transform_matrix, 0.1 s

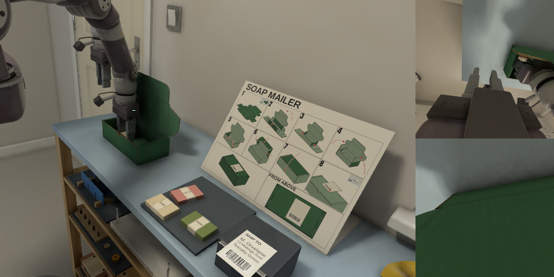R 472 69 17, 0 0 -100, -1 -100 0, 47. L 472 218 162, -1 0 -100, -2 -100 0, 26. Base. Camera 0 -763 479, 66 62 -43, 72 -69 11
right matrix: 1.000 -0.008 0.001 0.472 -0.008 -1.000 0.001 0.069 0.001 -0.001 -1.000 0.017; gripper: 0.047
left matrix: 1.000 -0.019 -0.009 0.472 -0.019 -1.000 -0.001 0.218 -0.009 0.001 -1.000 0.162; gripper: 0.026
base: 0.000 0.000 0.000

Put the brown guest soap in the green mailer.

right matrix: 1.000 -0.008 0.001 0.472 -0.008 -1.000 0.003 0.069 0.001 -0.003 -1.000 0.016; gripper: 0.041
